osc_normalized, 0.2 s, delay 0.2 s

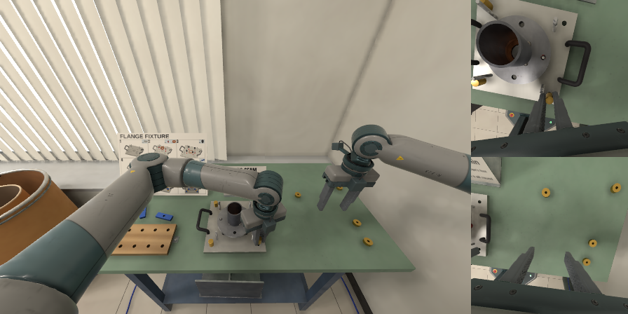R 488 -338 294, 0 0 -100, 0 -100 0, 70. L 423 -84 197, 0 0 -100, 35 -94 0, 17. Base. Head 0 35. Camera 144 -2 752, 81 0 -58, 0 -100 0

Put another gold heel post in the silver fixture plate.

[0.000, 0.000, 0.000, 0.000, 0.000, 0.000, -0.09, 0.000, 0.002, -0.007, 0.000, 0.000, 0.000, 1.00, 0.000, 0.000, 0.000, 0.000, 0.000]
